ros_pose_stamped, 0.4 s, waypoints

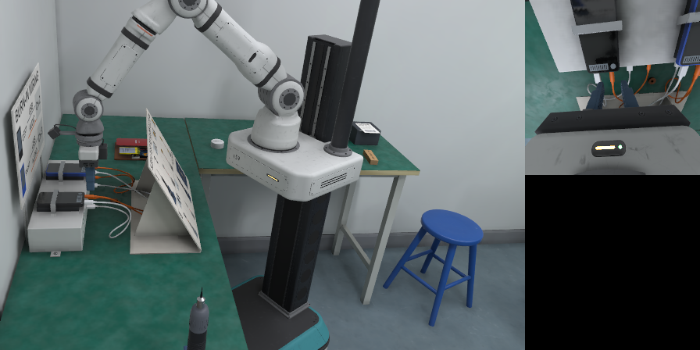R 568 -199 139, 0 1 -100, -51 -86 -1, 31. Base. Camera 1149 941 828, -67 -60 -44, -70 70 13
pose: {position: {x: 0.5682, y: -0.1987, z: 0.1395}, orientation: {x: -0.964, y: 0.267, z: 0.004, w: 0.004}}
gripper: {position: 0.0306}
base: {forward: 0.0000, left: 0.0000, turn_left: 0.000}

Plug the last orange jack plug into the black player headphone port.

pose: {position: {x: 0.5663, y: -0.1973, z: 0.2338}, orientation: {x: -0.964, y: 0.267, z: 0.007, w: 0.004}}
gripper: {position: 0.0701}
